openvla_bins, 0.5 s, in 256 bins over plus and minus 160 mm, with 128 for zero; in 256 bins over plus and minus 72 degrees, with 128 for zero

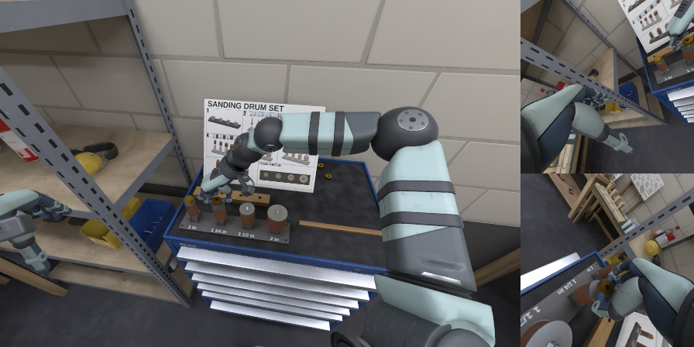R -121 81 554, 0 74 68, -100 1 -1, 12, tips 15 22 91, 16 54 92, 5 38 53, -9 36 47. L -318 95 302, 0 72 69, 39 64 -66, 81, tips 13 10 103, 18 -89 104, 3 -89 105, -11 -90 102. Base. Camera 549, 0 -73 -68

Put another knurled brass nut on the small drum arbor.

127 132 132 128 128 128 0 129 128 128 128 128 128 128 128 128 128 128 128 128 128 128 128 128 128 255 128 128 128 128 128 128 128 128 128 128 128 128 128 128 128
